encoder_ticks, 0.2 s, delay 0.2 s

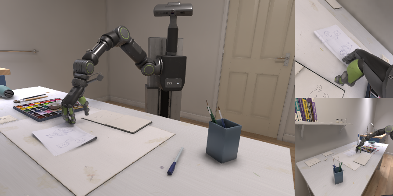R joints 163 39 -35 87 -26 -33 15, 421 -513 37, -12 22 -97, 67 -70 -24, 57, tips 16 13 113, 24 84 113, 6 88 114, -11 88 111, -28 87 96. Torso joints 609. Camera 1197 -370 317, -95 18 -25, 18 98 2
3904,2497,1649,3038,1755,1668,2219,57,16,13,113,24,84,113,6,88,114,-11,88,111,-28,87,96,609

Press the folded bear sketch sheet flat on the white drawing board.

3879,2474,1651,2948,1822,1619,2166,57,16,13,113,25,87,113,6,88,114,-11,88,111,-28,88,96,609
